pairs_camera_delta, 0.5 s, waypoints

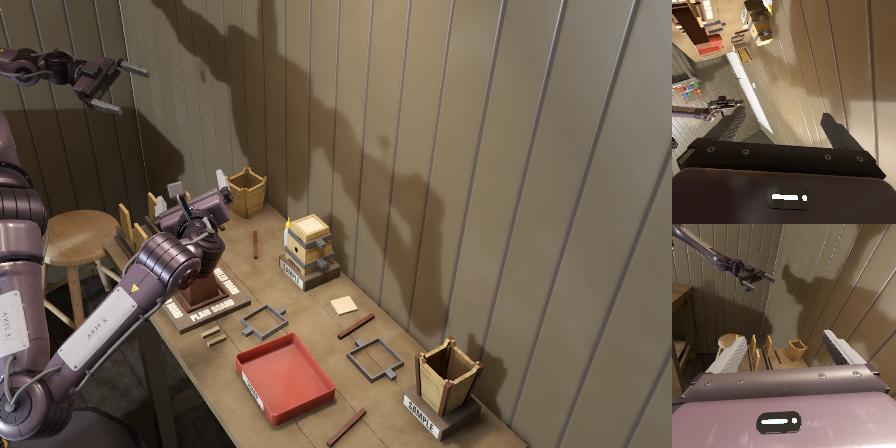R -269 -63 1257, -24 -52 82, 91 -41 0, 110. L -480 -310 1578, 91 33 -27, 42 -81 42, 110. Base. Camera 1037, 4 -80 -59

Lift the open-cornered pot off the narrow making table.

R: position x=-3 y=+0 z=-2 rotation rx=+0.1 ry=+0.1 rz=-0.1 | L: position x=+82 y=+47 z=+33 rotation rx=-10.6 ry=-32.1 rz=+0.8
